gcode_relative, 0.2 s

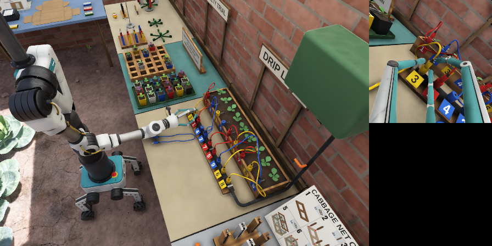R 693 61 77, 90 42 -16, 44 -89 13, 33, tips 0 -23 199, 20 12 199, -19 12 199. Base. Camera 476 -850 1156, 10 61 -79, 98 -18 -1

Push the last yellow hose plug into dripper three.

G91 G1 X-11.0 Y-5.5 Z2.9 A-0.1 B0.3 C0.0 S33.1
